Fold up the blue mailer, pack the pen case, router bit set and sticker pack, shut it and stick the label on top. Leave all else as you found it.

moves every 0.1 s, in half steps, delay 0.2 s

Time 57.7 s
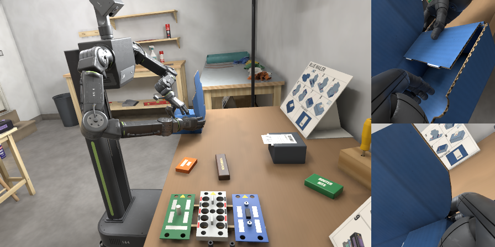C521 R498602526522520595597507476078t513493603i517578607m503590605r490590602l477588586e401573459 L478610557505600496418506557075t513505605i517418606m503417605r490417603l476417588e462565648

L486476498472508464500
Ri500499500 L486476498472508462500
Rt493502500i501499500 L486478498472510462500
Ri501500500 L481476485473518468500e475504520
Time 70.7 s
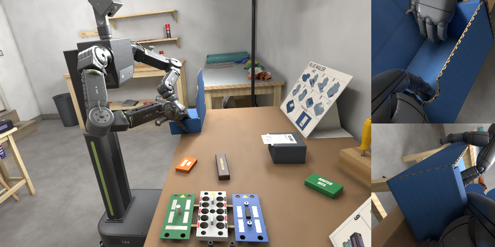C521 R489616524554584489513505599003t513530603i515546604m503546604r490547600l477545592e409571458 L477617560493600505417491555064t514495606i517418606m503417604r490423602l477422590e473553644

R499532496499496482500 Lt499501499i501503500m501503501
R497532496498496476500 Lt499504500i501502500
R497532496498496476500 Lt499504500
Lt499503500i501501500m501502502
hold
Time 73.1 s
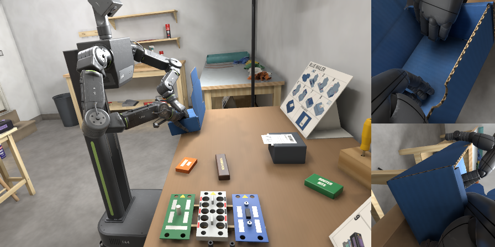C521 R488615524563577487514505599003t513530603i515546604m503546604r490547600l477545592e405572458 L477616560494600506417491555073t514503604i517418605m503416603r490423602l477422590e473553644

hold
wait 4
R505528495501494492500t502518493i501492497m500497499l501500500
R505524495t501500500i500499500m500499500l501500500
R505518495501496494500t500499500i500501500m500501500r500501500l500501500
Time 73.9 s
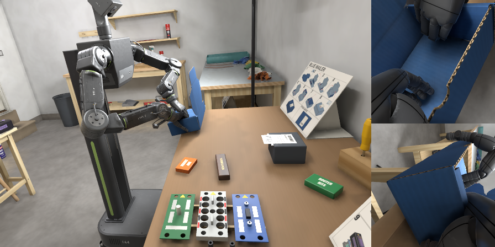C521 R488615524565575487514505599003t513530603i515546604m503546604r490547600l477545592e403573459 L477616560494600506417492555074t515503604i517417605m502416603r490423602l477422590e473553644

R505514493501496496500t500499500i500502500m500502500r500502500l499502500
R505508491t500500499i500502500m500503500r500503500l499503500
R505502493502496498500t500499499i499503500m500503500r500503500l500504500
R505500493r500501500
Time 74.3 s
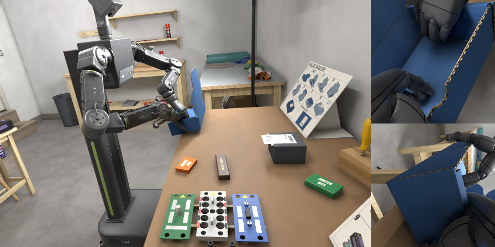C521 R488615524564576488513505599008t513526604i514548604m503547604r490548600l477546592e404572458 L477616560493600506417491555073t515503604i517418606m503416603r490423602l477422590e473553644

R505496493502498500500i500501500
R509498495t500499500m500501500r500501501l500504500
R513502494t500499501i502501501m500502501r500502501l500506500 Lm500501501r500496500l500497499
R519504495i501502501m500503501r500503501
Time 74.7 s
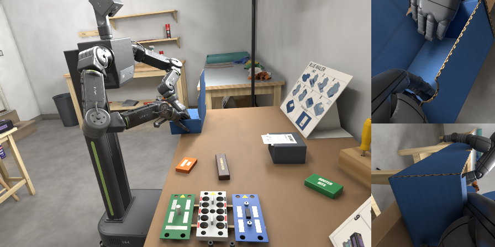C521 R489614524563577489512504599012t513526603i514550604m503550604r490550600l477549592e405571457 L477616560492600506418490556070t513501604i517419606m503418604r490423602l477422590e473553644

R523504494i502503501
R525504494i502502500r499502501 Lt499501500
R523504494i502501500
R517504495i501501500
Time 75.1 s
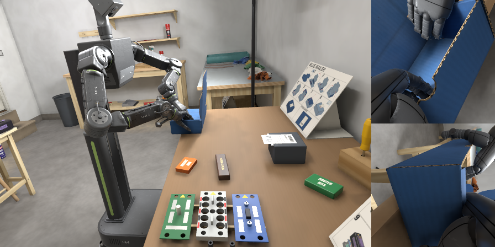C521 R492614523563577489512504599015t513525604i516552605m503553605r490553601l477555592e407571458 L478616560492600506418490556069t513501604i517419606m503418604r490419602l477419589e473553644

hold
hold
Li501500500
Lt500499501
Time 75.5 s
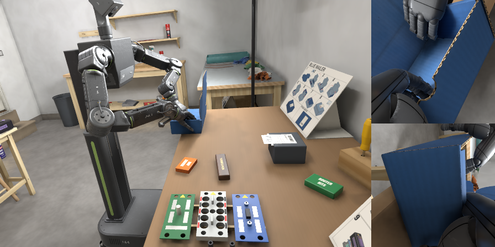C521 R495614523564576489512504599016t513525604i517553605m503553605r489554602l477555592e409571458 L478616560492600506418490556070t512502604i517419606m503418604r490419602l477419589e473553644

Rt500502500i500499500m500498500r500497500l500497500
Rt500505500i500496500m500496500r500495500l500495500 Lt500497500r500506500l500504502
Rm500496500r500495500l500495500 Lt500493500i500503500m500503501
Rt500504500i500496500m500495500r500495500l500494500 Lt500491500i500504500r500504500
Ri500496500m500495500r500495500l500494500
Rt500499500i500496500m500495500r500495500l501494500 Lt500494500i500505501m501504501r500502500l500502501
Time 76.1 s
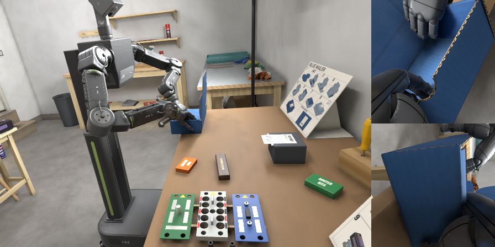C521 R495614523564576489512504599009t513528604i517550605m503550605r489549602l476550592e409571458 L478617560492600506418490556066t512497605i517419605m503419604r490424602l477422591e473553644

Rt500505498i500499499m500500499r501499500l501499500 Lt500498500
Rt501511497i500498499m500500499r501498499 Lt500501500i500504501
Rt501515495i500496498m501499498r501497499l500501500 Lt500502500
Rm501497498r500498499 Lt500503500i500503500m500503501
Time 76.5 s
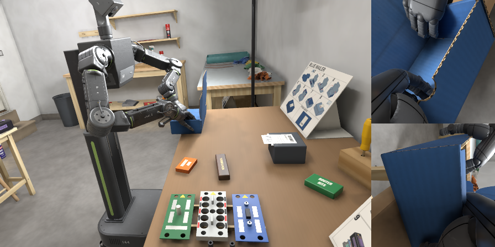C521 R495614523564576489512504599007t513529604i517549605m503548605r489546603l477546592e409571458 L478617560492600506418490556060t513492605i517420605m503419604r490426602l477424592e473553644

R502506498i500494498m500496499r500497499l500499499
R502508498 Lt500502500i500502500
R502510498
R502512498
R502514498l501500500
R502518498
R502520498
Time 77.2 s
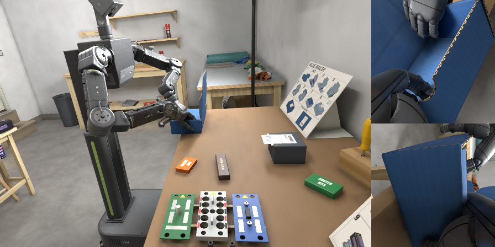C521 R495614523564576489512504599005t513530604i518548605m503547605r489546603l477546591e409571458 L478617560492600506418490556065t513497605i517419605m503419604r490426602l477425592e473553644

R502522498 Lt500501500
R504524497
R503526495
R503528495
R503528495
R503530495
R503532495
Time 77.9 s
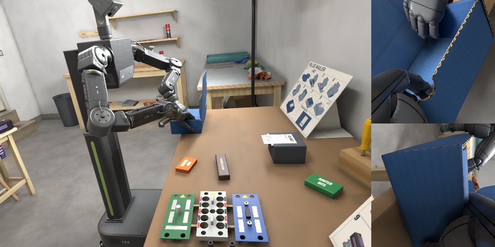C521 R495614523562577489513504599005t511529604i518547604m503547605r489546602l478546591e410571458 L477617560492600506418490556067t512498605i517419605m503418604r490426602l477425592e473553644

R503534495
R504502497500500500500 L504502497500500500500
R505502495500498498500
R506502497
R502504498
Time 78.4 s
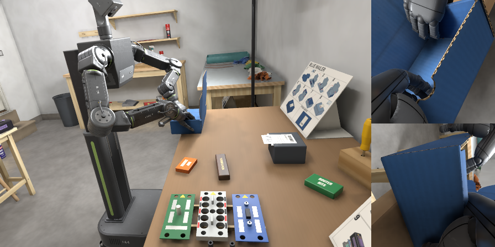C521 R494614523560579489513504599005t510529604i518547605m503547605r489546602l478546591e410571459 L478617560493600505417491556066t512498605i517420605m503419604r490426602l477425592e473553644

L498502502
hold
R500506498499498496500t502517494i499493498m501496498r501497499l499500500 L498500502m501502500
R498508498499498494500t504527487i499488494m501493496r501495498 L492486503t500502500i500498500m501500500r500497500l500498499
R498510498t505534482i499484492m501491495r501494497 L488468504500502500500t500506500i500495500m500497500r500492500l500494497
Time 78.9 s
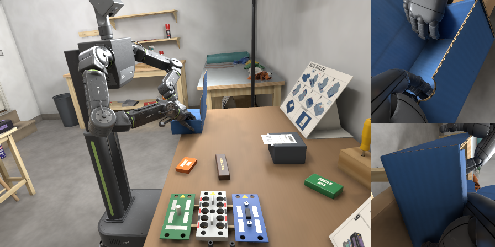C521 R495614523562578489512504599005t511529604i518547605m503547605r489546603l478546591e410571458 L478617560493600506418491556065t513498605i517422605m503420605r490426602l477425592e473553644

R498514498l500499500 L488438504493508491500t500508499i500495500m500494500r500489500l500491496
R498516498i500484492 L490416503485514482500i500495500r500491500e501466534
R500518500t506534481 L494402503478518475500t500504500e498460543
R500520500i502484492r500496498 L497404509476516475500t500497500i500504500m500504500r500503500l499500500
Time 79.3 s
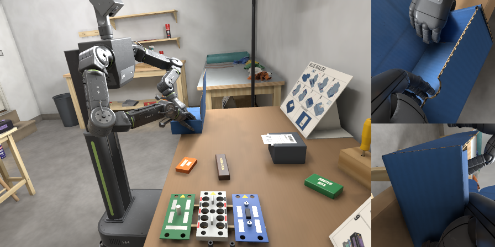C521 R495614523562577489512504599003t511530604i514547604m504546605r490545602l477546591e410571458 L477612560494600505418492557074t513503605i517417605m503417605r490419602l477422590e473552645

R500522500 L510428539472508490500t500493502i500504501m500502501
R500524498 L523458573466498505500t501481502i500508502m500505501
L533478598462492518500t500499500i501500500m500501500
L537486608459490522500t500491500i500505500m500504500
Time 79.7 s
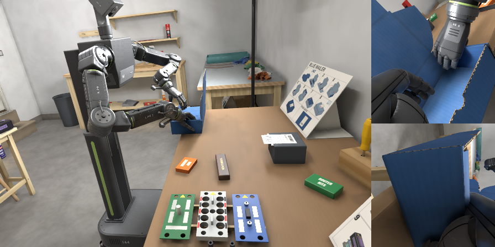C521 R495615523563577489512504599003t511530604i518546604m504546604r489545602l477545591e410571458 L477596562507599491424511564073t513503605i517418606m503417605r490418602l477420590e472545655

L537488608459490522500t500508498i500496498m500500499l500498499
L538490603461488524500t500503499i500500499m500503500r500503500l500501500
L546496588461488524500t500502499i500501499m500504500r500504500l500502501
L553504569459488524500i500504500r500504500
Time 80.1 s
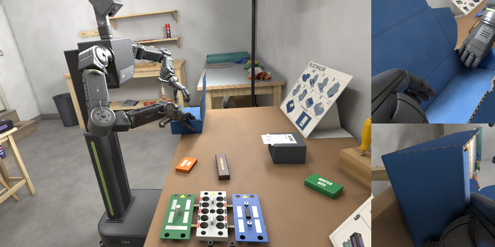C521 R495615523563577489512504599003t510530604i518546604m504546604r489545602l477545591e410571458 L482592579497595468419516557061t513495606i517422606m503420605r490418602l477420590e453536678

L560510552459488522500t500494500m500502500r500503500
L563512543459488522500t500486500i500507501m500504500
L567512542461486522500t500501500i500501500m500501500e546452481
L570512546463486522500e545462479
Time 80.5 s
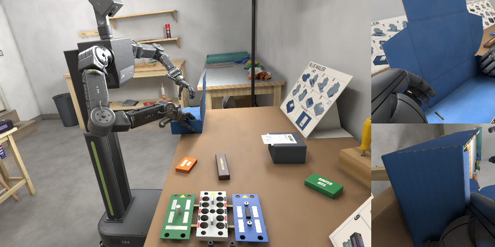C521 R495615523563577489512504599003t510530604i518546604m504546604r489545602l477545591e410571458 L489592592487583446413517547060t513496605i517423605m503424605r490423602l477422591e443528685

L564514547463488522500e537492478
L559516544461490522500m500499500e531512479
L559516542461488524500e527526480
L558518536461488524500e525542478
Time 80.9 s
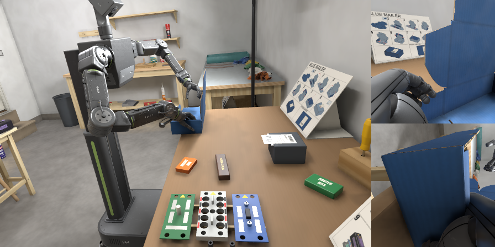C521 R495615523563577489512504599003t510530604i518546604m504546604r489545602l477545591e410571458 L501594599482565426408515536058t513496605i517424605m503425605r490424602l477422591e451522682

L551520517461488524500e521554477
L540522494461488522500e520562473
L530524471461488522500
L521524454463488522500
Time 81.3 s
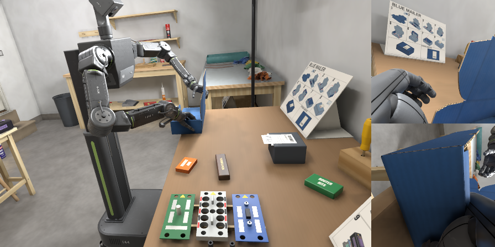C521 R495615523563577489512504599003t510530604i518546604m504546604r489545602l477545591e410571458 L511596606479543412404509527060t513497605i517424605m503425605r490424602l477422591e455528678

L513520439470490519500
L503516429480492513500
L496508420
L489504417
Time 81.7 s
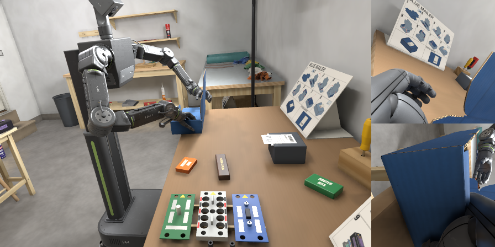C521 R495615523563577489512504599003t510530604i518546604m504546604r489545602l477545591e410571458 L515599599481519404402502520060t513497605i517424605m503425605r490424602l477422591e460538672

L483502428
L480500446500498500500
L477500471
L476500487
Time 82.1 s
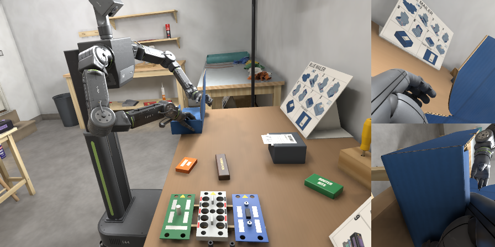C521 R495615523563577489512504599003t510530604i518546604m504546604r489545602l477545591e410571458 L514600586482514403402500518060t513497605i517424605m503425605r490424602l477422591e462543668

L474502500
L474500502e493494509
L482500503e497494507
R499524496 L492500499
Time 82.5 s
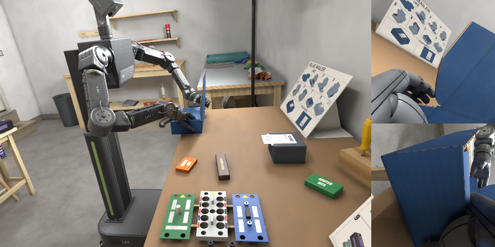C521 R495615523563577489512504599003t510530604i518546604m504546604r489545602l477545591e410571458 L510600583483514402401500517060t513497605i517424605m503425605r490424602l477422591e460544669

Li500502500
Li500503500l500501500
hold
Li500503500
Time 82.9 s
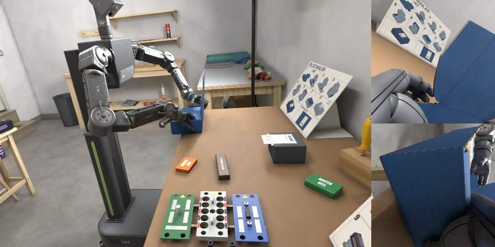C521 R495615523563577489512504599003t510530604i518546604m504546604r489546602l477545591e410571458 L508600583483514402401500517061t513497605i517422605m503424605r490424602l477422591e460544670

Li500503500
Ll500499500
Rt507534481i498485493l501499500 Li500503501
R499520496t506528486i499489495m500494497r501496499 Ll500499500
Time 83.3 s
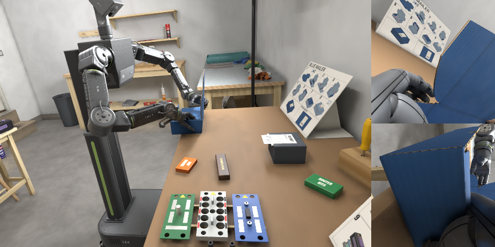C521 R495615523563577489512504599003t510530604i518546604m504546604r489546602l477545591e410571458 L508600583483514402401500517061t513497605i517424605m503424605r490424602l477423591e460544670

R499512494t505524490i497491497m500495498r501497499l500499500 Li500503501l500501500
R497504494t504521492i495493498m500496499 Li501503500
R499498496t504518494i498494498m500496499
R499496496t504516494m500496498r500497499 Ll500501501
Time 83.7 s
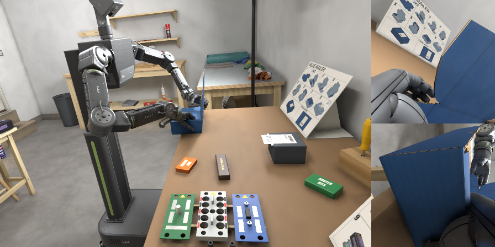C521 R495615523563577489512504599004t510530604i519547605m504547605r489546602l477545592e410571458 L508600583483514402401500517060t513497605i518424606m503424605r490424602l477423591e460544670

Rt503515495 Li500499500
Rt503514495i499494498m500496498
Li499498500l500499500
Ri499495498m500497499
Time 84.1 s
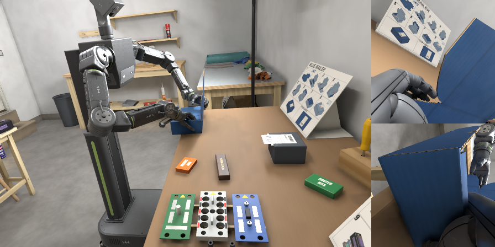C521 R495614522563577489512504599005t511530604i518547605m504547605r489546603l477545592e410570458 L508600583483514402401500517059t513497605i518426606m503424605r490424602l477424591e460544670

Rt502513496 Lt500501500i500498500m500498500r500499500l500498499
L500502500501504492500t500502500i500497500r500498500l500498499
L504504501503508479500i500498500
L508506501503512469500t500504500i500496500m500496500r500496500l500495498
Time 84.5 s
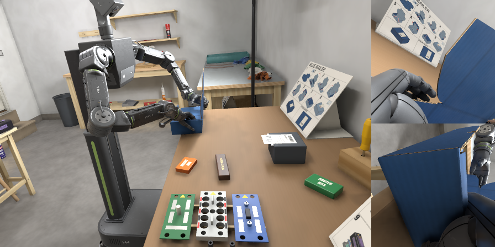C521 R495614522563577489512504599005t511530604i518548605m504547605r489546603l477545592e409570458 L508600583483514402401500517061t513497605i518424606m503423605r490423602l477423591e460543670

L510506500505514465500t500502500i500499500m500498500r500498500l500496499
L508508499505514465500t500505500i500495500m500495500r500495500l500494497
L506508499505514465500t500502500i500498500m500498500r500498500l500498499
L504508497505514465500t500505500i500495500m500495500r500495500l499495498
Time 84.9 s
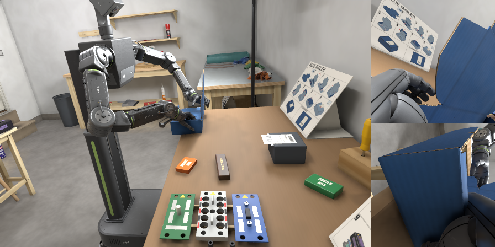C521 R495614522563577489512504599005t511529605i518547605m504547605r489546602l477545592e409570458 L509601583479520404405517525068t513501605i518421606m503420605r490420602l477420590e462545667

L503506495505514465500t500502500i500498500m500498500r500498500l500499500
L503506493505514465500t500505499i500496499m500495500r500495500l500496498
Rt501513495i500496498r501498499 L503508493505514463500t500502500i500499500m500498500r500498500l500499499
L505508495504514461500t500504499i500496499m500496500r500496500l500497498
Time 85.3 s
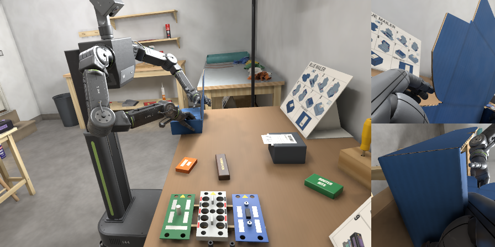C521 R495614522563577489512504599005t511529605i518547605m504547605r489546602l477545592e409570458 L510603583476527407413536533077t512506605i518416606m503416605r490416603l477416588e464547664

L505510493504514461500t501500500i500499500m500499500r500500499l500499500
Rt501513496 L507510493506514461500t500502499i500498499m500497500r500497499l500499499
Ri499496499 L507510493506514461500l500499499
L507510495506516461500
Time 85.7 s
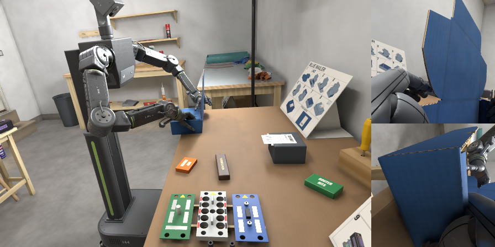C521 R495614522563577489512504599005t510529604i518548604m504547605r490546602l477545592e409570458 L511605582475536410426553542081t513508604i518412605m503413605r490413602l477413586e466549660

L505512495506516461500
L504514497503512469500
L500516500
L498516500
